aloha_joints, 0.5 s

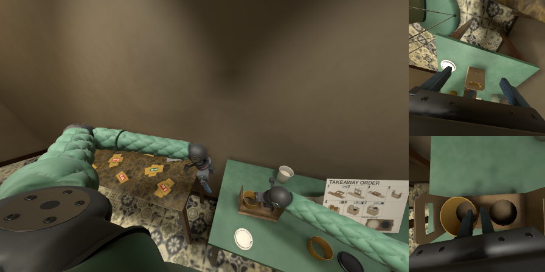R joints 52 43 -89 117 -143 62 58, 622 -55 104, 33 26 -91, 43 -90 -10, 17. L joints 55 66 -81 134 65 -63 -7, 523 206 234, 9 -32 -94, 96 27 0, 110. Torso joints 924. Base. Camera 139 42 875, 69 36 -63, 47 -89 0
[0.955, 1.143, -1.415, 2.332, 1.138, -1.108, -0.116, 1.00, 0.916, 0.742, -1.556, 2.040, -2.504, 1.088, 1.020, 0.15, 0.924, 0.000, 0.000, 0.000]

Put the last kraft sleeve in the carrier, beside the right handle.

[0.955, 1.144, -1.415, 2.333, 1.137, -1.108, -0.116, 1.00, 0.977, 0.790, -1.512, 2.155, -2.443, 1.251, 1.146, 0.15, 0.924, 0.000, 0.000, 0.000]
